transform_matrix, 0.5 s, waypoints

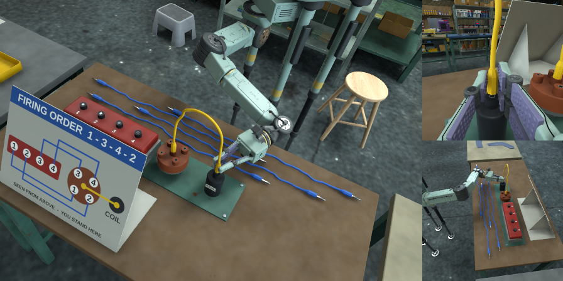R 622 597 993, 95 30 -4, 30 -96 0, 14. Base. Camera 940 1063 1742, -33 -56 -76, -92 36 13
matrix: 0.039 0.295 0.955 0.622 0.009 -0.955 0.295 0.597 0.999 -0.003 -0.040 0.993; gripper: 0.014
base: 0.000 0.000 0.000

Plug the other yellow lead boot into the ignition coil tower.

matrix: 0.044 0.299 0.953 0.624 0.012 -0.954 0.298 0.598 0.999 -0.001 -0.046 0.977; gripper: 0.000
